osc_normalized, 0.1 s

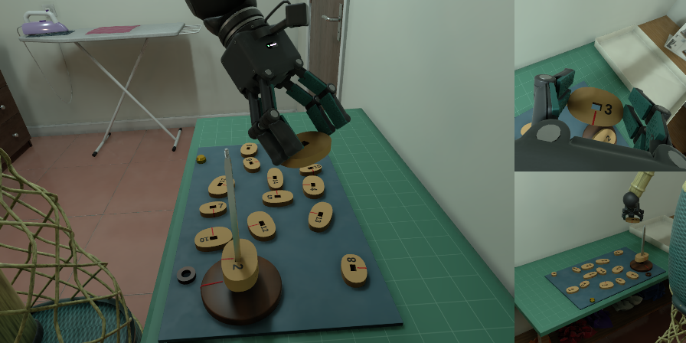R 745 -256 301, 45 -55 -71, -77 -64 0, 85. Camera 653 -638 498, 5 84 -54, 99 -9 -5

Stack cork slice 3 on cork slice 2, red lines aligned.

[-0.072, 0.010, 0.069, -0.001, 0.000, 0.212, -0.41]
